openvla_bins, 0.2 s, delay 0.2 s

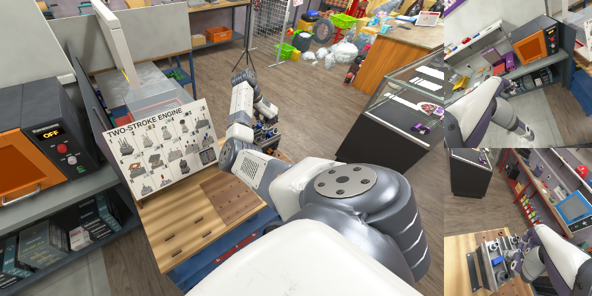R 184 -97 846, 0 68 73, 96 20 -19, 0, tips 18 36 107, 18 58 109, 7 45 63, -10 43 56, -22 42 51. L -575 326 120, 12 58 80, 70 52 -49, 96, tips 15 12 123, 21 -106 124, 4 -106 125, -13 -107 122, -28 -104 102. Base. Head -44 47. Camera 824, 0 -68 -73

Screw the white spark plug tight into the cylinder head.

129 128 128 128 75 72 23 128 127 128 128 129 128 128 128 132 128 126 131 128 127 131 128 128 128 128 128 128 255 128 128 128 128 128 128 128 128 128 128 128 128 128 128 128 128 128 128 128 128
